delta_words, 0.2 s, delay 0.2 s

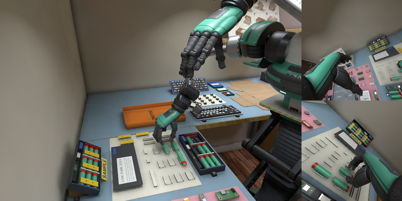R 52 480 658, 0 100 0, -95 0 -31, 26, tips 15 26 125, 24 67 125, 6 67 125, -10 40 66, -22 39 59. L 126 122 458, 0 100 0, 90 0 44, 96, tips 15 12 123, 21 -106 124, 4 -106 125, -13 -107 122, -28 -104 102. Base. Camera 531, -1 41 91, 100 3 0

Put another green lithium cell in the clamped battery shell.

R left 4 down 12 away 3 cw 6 close 1t500500500i500499500m500500500r500500500l500500500 L right 0 B500500500
